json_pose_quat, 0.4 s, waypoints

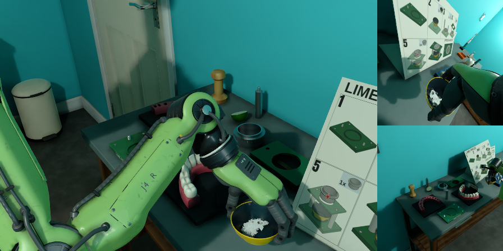R 424 -387 90, 1 0 -100, 46 -89 0, 81, tips 15 -2 125, 21 96 126, 4 93 125, -13 90 122. Base. Camera 69 -758 589, 45 73 -51, 83 -56 -7
{"arm": {"position": [0.424, -0.387, 0.090], "rotation": [0.001, 0.971, 0.238, 0.004], "gripper": 0.081, "thumb": [0.015, -0.002, 0.125], "index": [0.021, 0.096, 0.126], "middle": [0.004, 0.093, 0.125], "ring": [-0.013, 0.090, 0.122]}, "base": [0.000, 0.000, 0.000]}

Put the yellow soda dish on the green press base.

{"arm": {"position": [0.432, -0.344, 0.144], "rotation": [0.000, 0.952, 0.305, 0.002], "gripper": 0.066, "thumb": [0.015, 0.007, 0.126], "index": [0.020, 0.090, 0.126], "middle": [0.004, 0.088, 0.125], "ring": [-0.012, 0.088, 0.122]}}
